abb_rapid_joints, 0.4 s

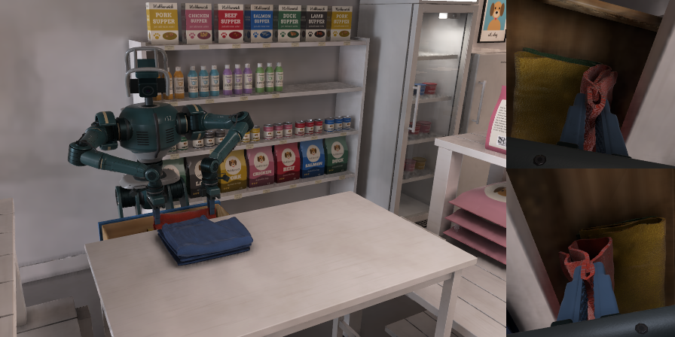R joints 88 29 -103 92 -92 76 -27, 480 -109 911, 0 0 -100, -100 0 0, 8. L joints 101 27 -122 92 -80 64 -29, 484 129 910, 1 1 -100, 100 0 1, 12. Torso joints 428. Base. Camera 2165 -516 1723, -84 43 -33, 45 89 1
T_ROB_R: MoveAbsJ [88.4,28.7,-102.9,91.5,-91.5,76.3,-27.1], vmax, fine, tool0;
T_ROB_R: g_MoveTo 8.0;
T_ROB_L: MoveAbsJ [101.3,26.7,-121.5,92.3,-80.4,63.8,-29.2], vmax, fine, tool0;
T_ROB_L: g_MoveTo 11.7;
Set_torso [428.1];
Set_base [0.0,0.0,0.0];

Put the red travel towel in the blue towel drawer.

T_ROB_R: MoveAbsJ [85.6,30.8,-106.5,98.7,-94.8,72.3,-21.4], vmax, fine, tool0;
T_ROB_R: g_MoveTo 5.3;
T_ROB_L: MoveAbsJ [98.6,27.6,-124.4,99.1,-85.4,60.0,-22.3], vmax, fine, tool0;
T_ROB_L: g_MoveTo 7.6;
Set_base [0.1,0.2,0.0];
